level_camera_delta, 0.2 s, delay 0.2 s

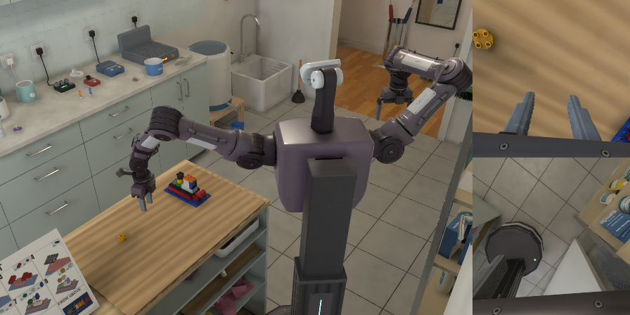R 619 934 1646, 0 100 0, 100 0 5, 110. L -372 1167 1389, 1 100 0, 30 -1 95, 40. Base. Camera 1270, -1 56 83, 100 2 0

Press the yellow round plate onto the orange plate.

R500500500 L431523426500483500500 B500500500
